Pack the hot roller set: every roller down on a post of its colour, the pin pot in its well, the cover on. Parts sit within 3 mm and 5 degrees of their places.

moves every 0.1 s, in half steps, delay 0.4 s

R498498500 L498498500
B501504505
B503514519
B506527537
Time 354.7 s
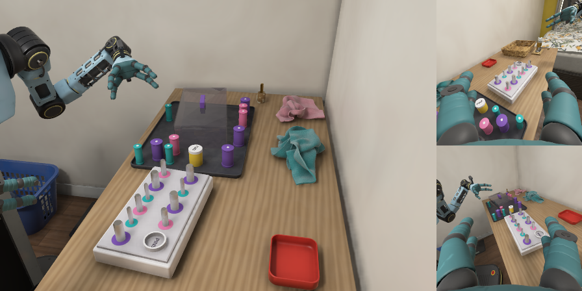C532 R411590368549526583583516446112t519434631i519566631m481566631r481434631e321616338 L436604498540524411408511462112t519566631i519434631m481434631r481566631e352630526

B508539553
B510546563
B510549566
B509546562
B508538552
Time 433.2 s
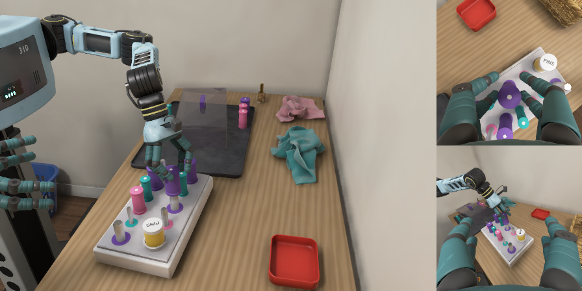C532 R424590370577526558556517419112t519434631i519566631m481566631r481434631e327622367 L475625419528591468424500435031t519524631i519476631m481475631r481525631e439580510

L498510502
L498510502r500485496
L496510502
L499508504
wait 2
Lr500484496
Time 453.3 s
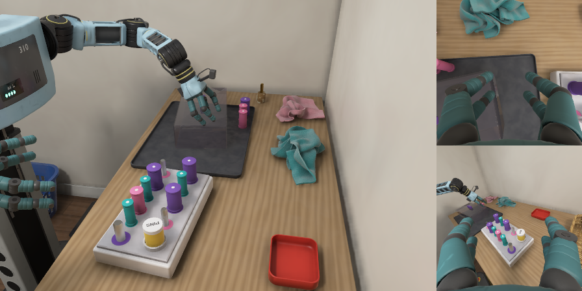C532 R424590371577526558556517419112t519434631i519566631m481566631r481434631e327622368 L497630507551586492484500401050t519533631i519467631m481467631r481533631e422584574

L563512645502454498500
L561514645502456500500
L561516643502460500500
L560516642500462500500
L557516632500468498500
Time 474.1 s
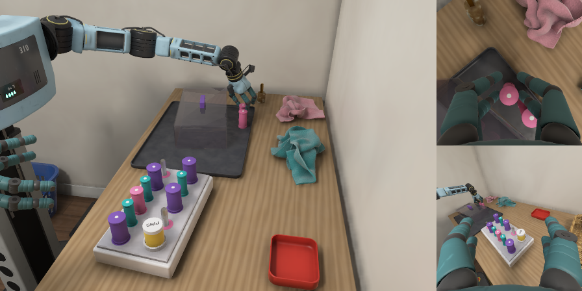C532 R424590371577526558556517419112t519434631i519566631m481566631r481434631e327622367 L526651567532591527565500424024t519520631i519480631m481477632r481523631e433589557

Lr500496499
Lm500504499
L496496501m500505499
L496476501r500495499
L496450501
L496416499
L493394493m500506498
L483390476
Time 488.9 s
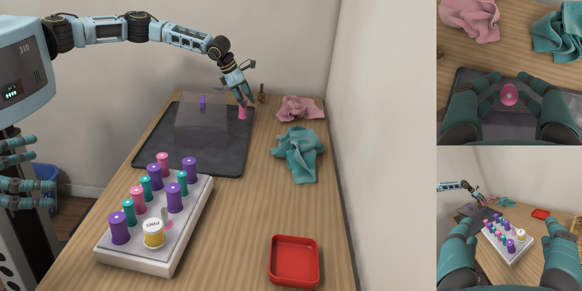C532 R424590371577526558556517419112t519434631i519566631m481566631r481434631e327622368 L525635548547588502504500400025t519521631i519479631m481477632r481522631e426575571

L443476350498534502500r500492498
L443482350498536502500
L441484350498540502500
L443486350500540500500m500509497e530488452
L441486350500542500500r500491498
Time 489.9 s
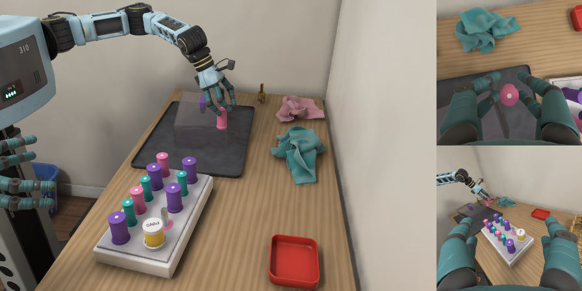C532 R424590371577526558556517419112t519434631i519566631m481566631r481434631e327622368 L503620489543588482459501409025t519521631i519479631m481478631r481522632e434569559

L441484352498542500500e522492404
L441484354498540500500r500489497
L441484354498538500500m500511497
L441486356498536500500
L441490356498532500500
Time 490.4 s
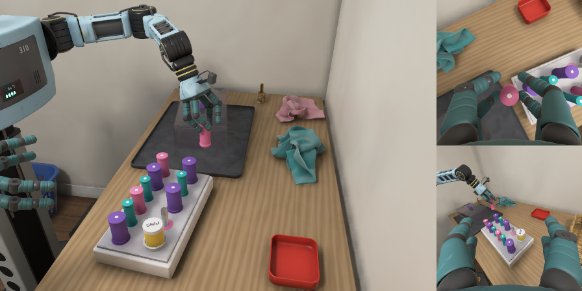C532 R424590371577526558556517419112t519434631i519566631m481566631r481434631e327622368 L491617457535588469433501426026t519521631i519479631m481478631r481522631e440568541

L442498358498530498500r500488497
L445508368498526498500m500512496
L453524385498520498500r500488496
L465536414500514500500
L477544446m500512496
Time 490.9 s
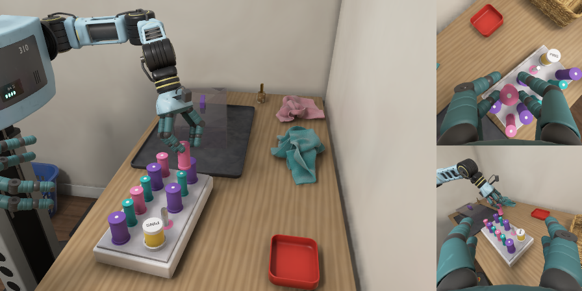C532 R424590370577526558556517419112t519434631i519566631m481566631r481434631e327622368 L479615425525589461416500446026t519521631i519479631m481478632r481522631e440568517

L489540473
L495532493498500498500r500487496
L498520500m500513496
L498512502
L498508502
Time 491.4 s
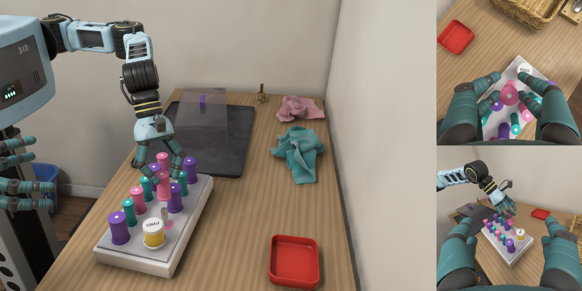C532 R424590370577526558556517419112t519434631i519566631m481566631r481434631e327622368 L470621404520589458410500457026t519521631i519479631m481478631r481522631e436572500

Lr500486496
hold
L499498504m500514496
hold
hold
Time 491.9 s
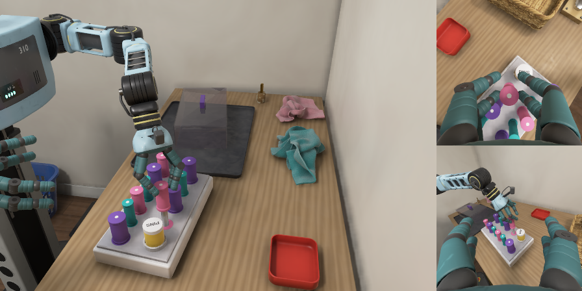C532 R424590370577526558556517419112t519434631i519566631m481566631r481434631e327622368 L470625403520588458410500457026t519521631i519479631m481478631r481522631e436574500

Lm500514495r500485495
hold
L499498504m500515495
L499498506
hold
Lr500484495
hold
Lm500515495
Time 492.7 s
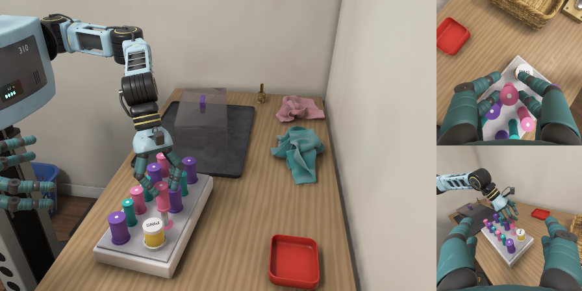C532 R424590370577526558556517419112t519434631i519566631m481566631r481434631e327622368 L470625403520588458410500457026t519521631i519479631m481478631r481522631e436574500

hold
Lm500516495
L498500502r500483495
L498504502
L498508502
L498510502r500483494
L498512502
L498510502m500517495
L498508502
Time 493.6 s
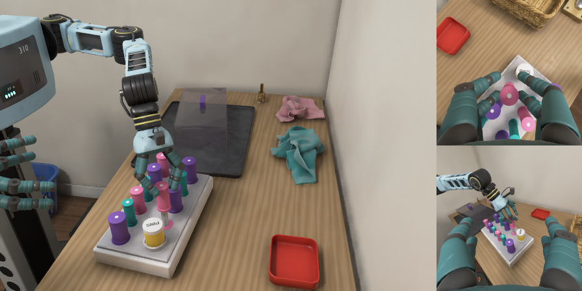C532 R424590370577526558556517419112t519434631i519566631m481566631r481434631e327622368 L470626404520588458410500457026t519521631i519479631m481478631r481522631e436574500

Lr500483494
Lm500517494
Lr500482494
Lm500518494
hold
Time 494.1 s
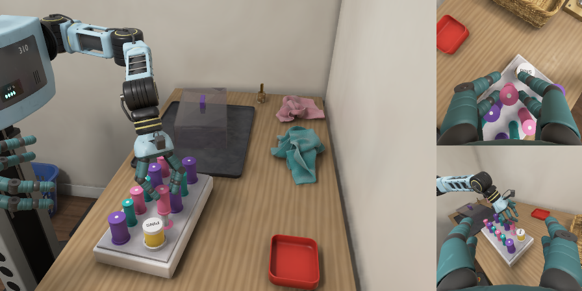C532 R424590370577526558556517419112t519434631i519566631m481566631r481434631e327622368 L471628403520588458410500457026t519521631i519479631m481478631r481522631e436575500

L499508504
L497526504
L497544504
L496552502m500519493
L498546502r500482493
L498534502
L498518502t500509500i500491500m500510495r500491495
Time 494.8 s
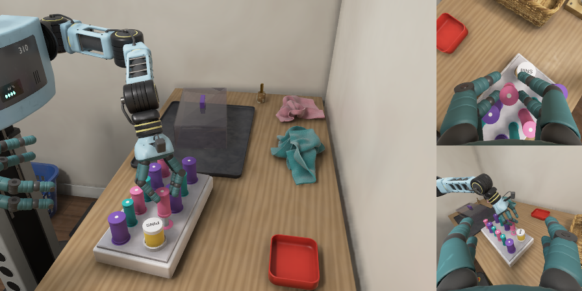C532 R424590370577526558556517419112t519434631i519566631m481566631r481434631e327622368 L470632404520588458410500457026t519521631i519479631m481478631r481521631e436577500

Lm500508495r500492496
Li500493500m500507496r500493496
Lm500505497r500494497
Lm500504498r500496498
Lm500503499r500497499
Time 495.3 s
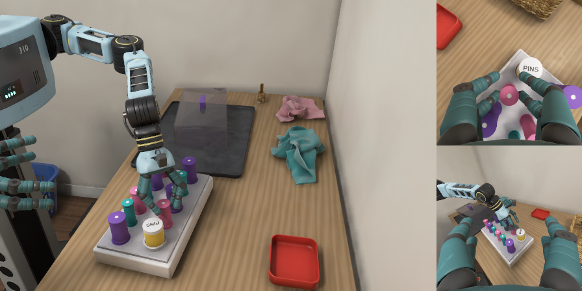C532 R424590370577526558556517419112t519434631i519566631m481566631r481434631e327622368 L470639403520588458410500457037t519527631i519473631m481478630r481522630e435580499

Lm500502499r500498499
Lm500501500r500499500
Lm500499500r500501500
Lm500498501r500502501
Lm500497501r500502501
Lm500496501r500504501
Lm500496501r500504501
Lm500496501r500504501
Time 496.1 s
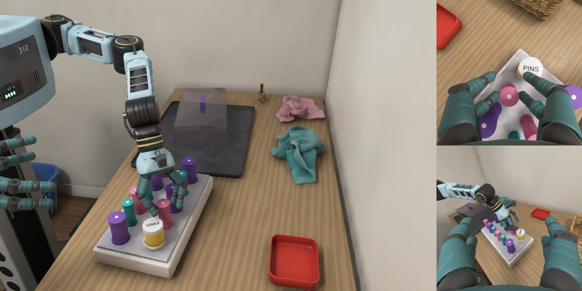C532 R424590370577526558556517419112t519434631i519566631m481566631r481434631e327622368 L470639403520588458410500457043t519530631i519471631m481477629r481524629e435580499

hold
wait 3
L499478504
L499458508
L500448528500502500500
L502454550502504502500t500495500i500504500m500504500r500496500
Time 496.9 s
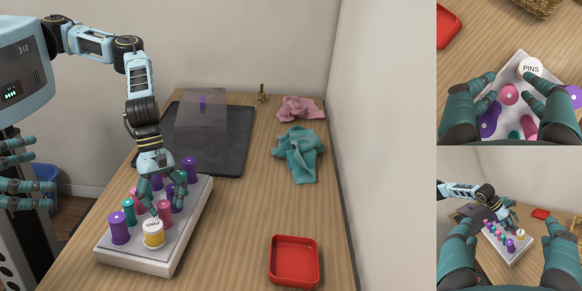C532 R424590370577526558556517419112t519434631i519566631m481566631r481434631e327622368 L470639403520588458410500457043t519530631i519471631m481471631r481529631e435580499

L507468586504506501500t500492498i500512497m500511497r500488497
L511478616506506503500t500496500i500504500m500504500r500496500
L514486639506508503500t500491498i500514497m500514497r500486497
L513490652509510505500t500501501i500497501m500498501r500503501
L514494657511512505500
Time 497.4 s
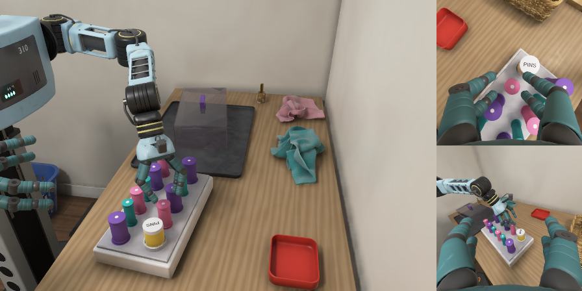C532 R424590370577526558556517419112t519434631i519566631m481566631r481434631e327622368 L471631410519589458409500458035t519526631i519474631m481474631r481526631e438576507

L512496658513514506500
L514498657513516506500
Re504498498 L514498657515516506500e478490610
L514498659515516506500
L514496659517516506500
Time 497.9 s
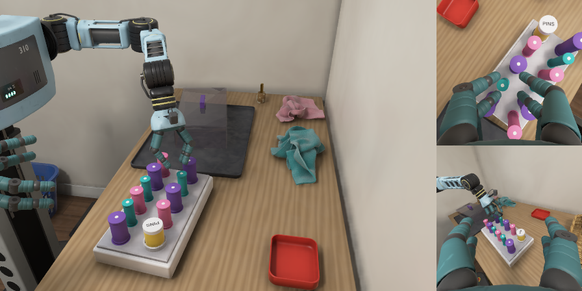C532 R424590371577526558556517419112t519434631i519566631m481566631r481434631e327622368 L474629441515591462406500465032t519524631i519476631m481477631r481524631e441574534

L512496658517516504500
L512496658517516504500
L514498657517516504500
L514498657515516504500
L514498657515516504500
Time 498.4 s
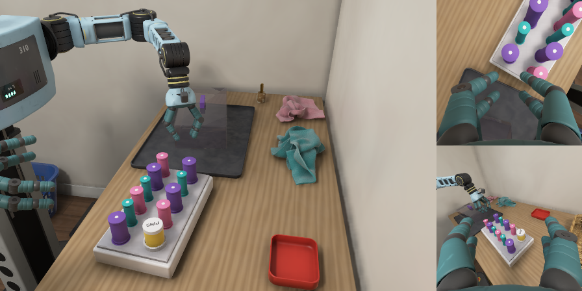C532 R424590371577526558556517419112t519434631i519566631m481566631r481434631e328622368 L477628474508595470403500476033t519525631i519475631m481476631r481525631e435573557

L512498658515516504500
L514498657516516502500e452494550
L514498657514514502500e453494546
L514498656514514500500e457494540
L512500654512512500500
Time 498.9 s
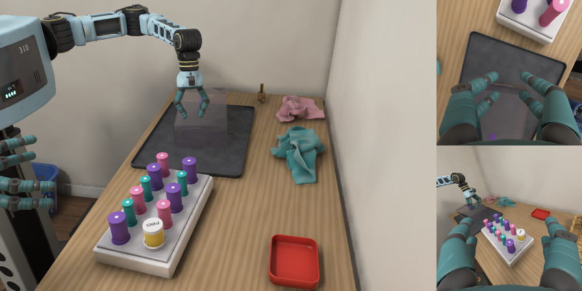C532 R424590371577526558556517419112t519434631i519566631m481566631r481434631e328622368 L480628507503598479401500487033t519525631i519475631m481476631r481525631e424573573

L510504642510510501500
L508510626508508501500
L507516600508506501500
L505520574
L502520544
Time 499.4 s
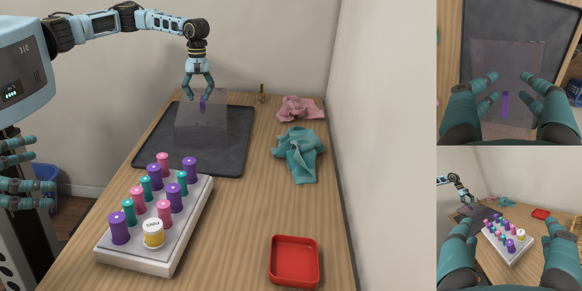C532 R424590371577526558556517419112t519434631i519566631m481566631r481434631e328623368 L483628539501599488400500497033t519525631i519475631m481476631r481525631e415572582

L501518520
L499514506
L498510500
hold
hold
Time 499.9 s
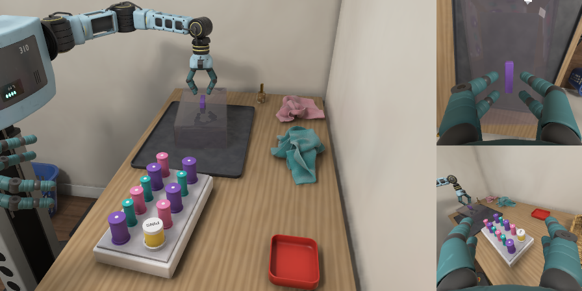C532 R424590371577526558556517419112t519434631i519566631m481566631r481434631e328623367 L484632554500600491400500500033t519525631i519475631m481476631r481525631e412573584

L498500500
hold
hold
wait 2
L498498496
hold
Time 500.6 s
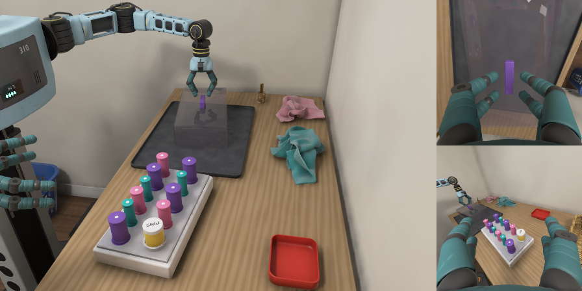C532 R424590371577526558556517419112t519434631i519566631m481566631r481434631e328623367 L484633555500600491400500500033t519525631i519475631m481476631r481525631e412574584

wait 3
L498512498500502500500
L497526494
L497538494
L498542496t500495500i500505500m500504500r500495500
L498536500t500493498i500511498m500510498r500490498
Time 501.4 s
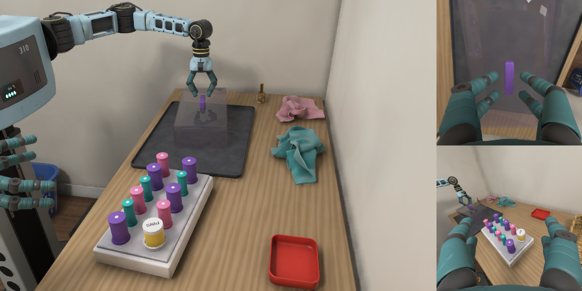C532 R424590371577526558556517419112t519434631i519566631m481566631r481434631e328623367 L484634554500600491400500500033t519525631i519475631m481476631r481525631e412574584

L498524500t500496500i500504500m500504500r500496500
L498512500t500491497i500513496m500513496r500487496
L498504500t500501501i500498501m500498501r500502501
Lr500503501
Lt500499500i500504500m500503500r500497500
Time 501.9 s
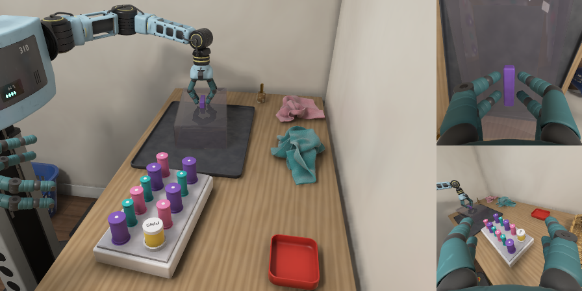C532 R424590371577526558556517419112t519434631i519566631m481566631r481434631e328623367 L484642553499600491400500501021t519519630i519482630m481482630r481519630e413575583

Lt500485494i500522491m500522491r500478491
Lt500475488i500536479m500535480r500464480
Lt500499500i500504499m500503499r500496499
L498498500t500489496i500519491m500518492r500480491
Lt500479490i500533480m500532481r500467480
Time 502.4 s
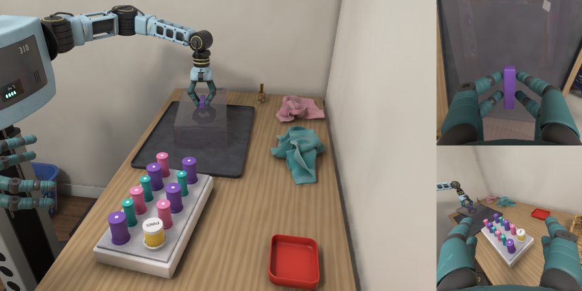C532 R424590371577526558556517419112t519434631i519566631m481566631r481434631e328623367 L484642553500600491400500501014t519515630i519485630m481485630r481515630e413576583

Lt500475486i500538474m500537475r500462474
L498500500
Lt500476487m500536476
hold
L498500500t500477487
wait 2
L498474500
L498444496500502500500
L496410482
L491388463
L485388433500502500500
L482402408500504500500e524476481
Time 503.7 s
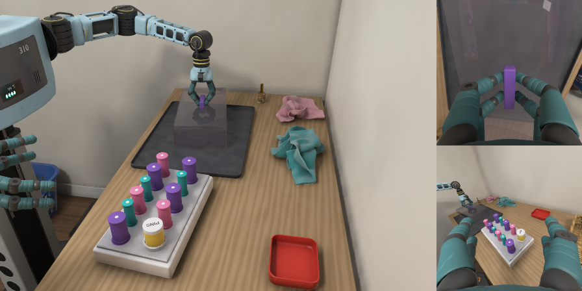C532 R424590371577526558556517419112t519434631i519566631m481566631r481434631e328623367 L484641553500600491400500501011t519514629i519487630m481486630r481514630e413575584

L480424388e531472474
L478440378500506500500
L476454372500506500500
L475462370500508500500
L475470368498508500500
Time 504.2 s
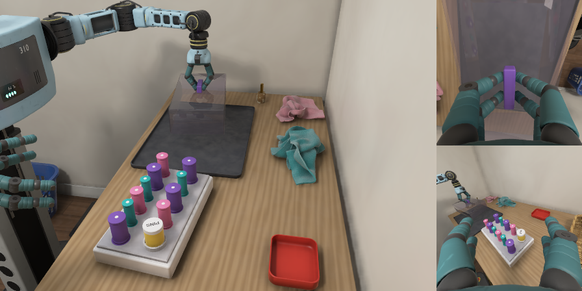C532 R424590371577526558556517419112t519434631i519566631m481566631r481434631e328622368 L482621542500600491400500503011t519514629i519486630m481486630r481514630e415570581

L475472366498508500500
L475474366498508500500
L475474366498508500500
L473474368498508500500e548478417
L475474368498510500500e543474412
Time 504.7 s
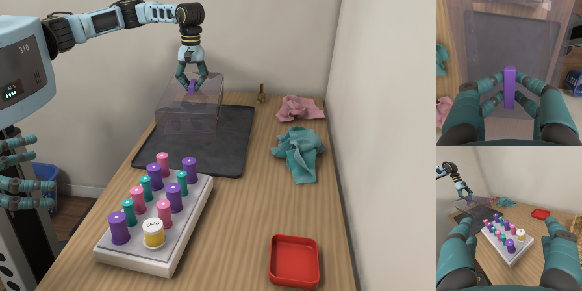C532 R424590371577526558556517419112t519434631i519566631m481566631r481434631e328622368 L478612515499600492400500508011t519514629i519486630m481486630r481514630e425567571

L475474368500510500500
L475474368500510500500
L475474368500508498500
L475474370498508498500
L475474370498508498500
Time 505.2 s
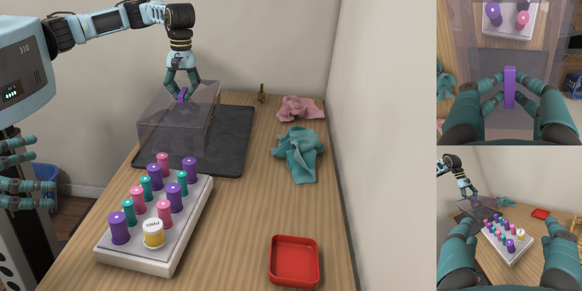C532 R424590371577526558556517419112t519434631i519566631m481566631r481434631e328622368 L473607486498600492401500514011t519514629i519486630m481486630r481514630e435562554

L475474370498508498500
L475478368498508498500
L475484368
L476498372498506500500
L477512380
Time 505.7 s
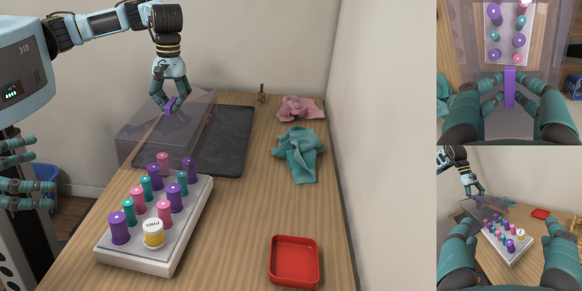C532 R424590371577526558556517419112t519434631i519566631m481566631r481434631e328623368 L468603458498600492402500520011t519514629i519486630m481486630r481514630e440559529

L482534404498504498500t500478488m500536475
L487552433
L493562465498502498500
L496564488
L500562500
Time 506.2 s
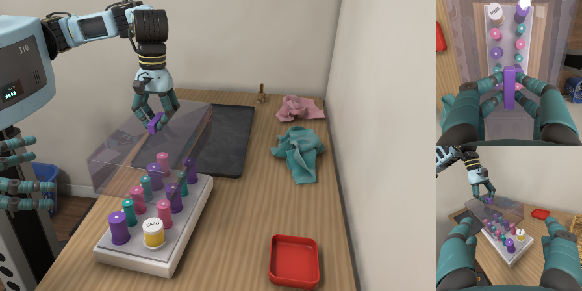C532 R424590370577526558556517419112t519434631i519566631m481566631r481434631e328622368 L463602430497600492403499524011t519514629i519486630m481486630r481514630e435559503

L501562504
L499560504
L496558502
L499548504
L499536504
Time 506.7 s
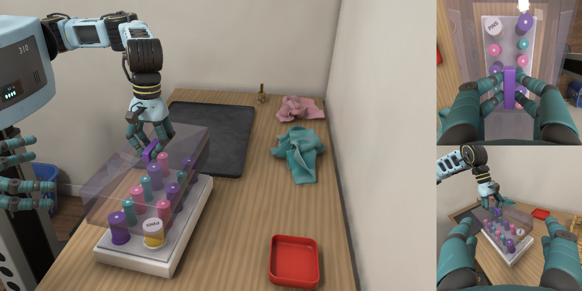C532 R424590371577526558556517419112t519434631i519566631m481566631r481434631e328622368 L462616423497600492403500525011t519514629i519487630m481486630r481514630e435566499

L499522504
L497512504
hold
L498500502
L498498502
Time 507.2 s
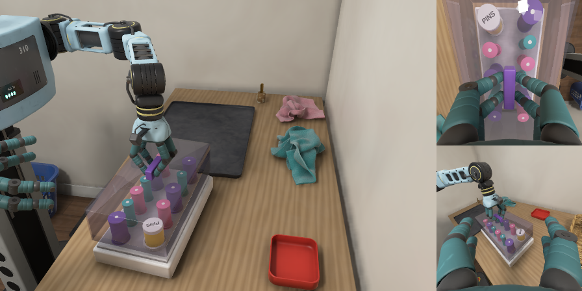C532 R424590370577526558556517419112t519434631i519566631m481566631r481434631e328623368 L462627423497600492403500525011t519514629i519487630m481486630r481514630e435571499

hold
hold
hold
hold
hold
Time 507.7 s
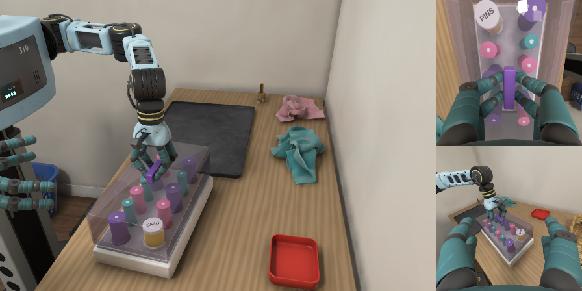C532 R424590370577526558556517419112t519434631i519566631m481566631r481434631e328623368 L462629423498600492403500525011t519514629i519487630m481486630r481514630e435571499

L497494506
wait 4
L499498504
L499504504
L499508504
L498510502
L498510502
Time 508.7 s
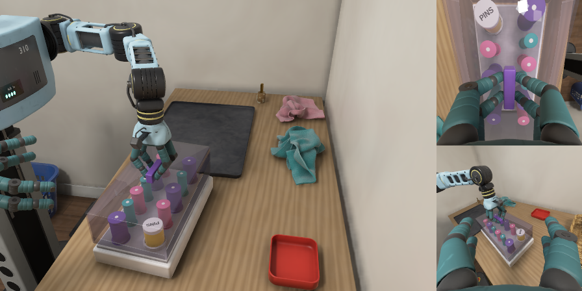C532 R424590370577526558556517419112t519434631i519566631m481566631r481434631e328623368 L462629424498600492403500525011t519514629i519487630m481486630r481514630e436571500

L498510502
L498510502
L498510502t500478489i500537473r500463473
hold
L497502504
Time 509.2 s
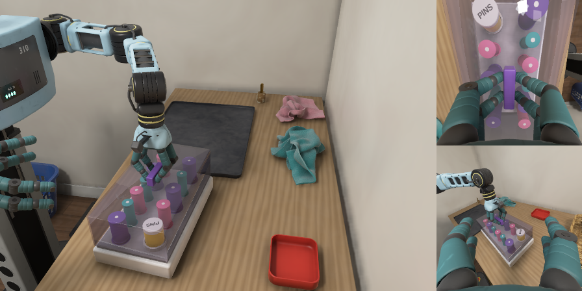C532 R424590370577526558556517419112t519434631i519566631m481566631r481434631e328623368 L462631424498600492403500525011t519514629i519487630m481486630r481514630e436573500

hold
hold
hold
L498496502
hold
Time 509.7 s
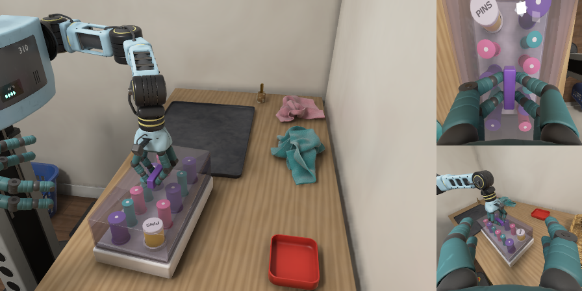C532 R424590370577526558556517419112t519434631i519566631m481566631r481434631e328622368 L462633424498600492403500525011t519514629i519487630m481486630r481514630e436573500

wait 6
L499498504t500484493i500528483m500527484r500472483
Lt500495499i500509497m500509497r500491497
Lt500501500i500499500m500499500r500501500
Lt500503500i500497500m500497500r500503500
L498500502t500505500i500494500m500495500r500505500
Lt500509500i500491500m500491500r500509500
Lt500507501m500492501
